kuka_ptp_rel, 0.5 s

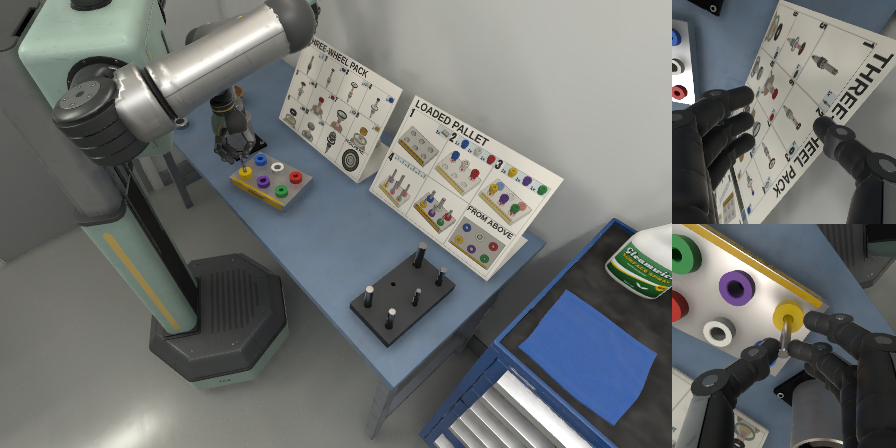R joints 103 -18 -107 124 -70 -3 61, 235 79 917, 8 -3 -100, -98 19 -9, 4, tips 0 -12 146, 23 25 146, 0 10 143, -23 25 146. L joints 143 48 -133 113 -78 30 16, 475 311 1125, -1 -1 -100, 63 78 -1, 50, tips 0 34 145, 23 -33 146, 0 -33 146, -23 -33 147. Torso joints 763. Base. Camera 328 -810 1667, 13 61 -78, 98 -20 0

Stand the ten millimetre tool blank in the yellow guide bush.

R: PTP_REL {A1 -1.27, A2 -0.61, A3 -1.86, A4 -0.92, A5 0.72, A6 -1.52, A7 -0.54}
R: GRIP(0.0)
L: GRIP(49.4)
